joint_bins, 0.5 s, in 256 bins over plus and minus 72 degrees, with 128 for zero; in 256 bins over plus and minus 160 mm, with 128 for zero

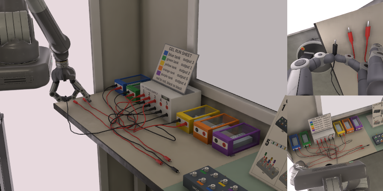R joints -98 59 -26 111 52 27 14, 190 463 818, 4 1 -100, 99 12 4, 0, tips 0 -13 157, 30 106 171, 0 8 159, -30 103 173. Torso joints 887. Base. Camera 293 -1493 1590, 13 92 -36, 99 -14 -1

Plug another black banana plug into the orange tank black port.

124 115 118 138 118 136 133 0 128 129 127 128 127 128 128 127 127 128 125 130 128 128 128 128
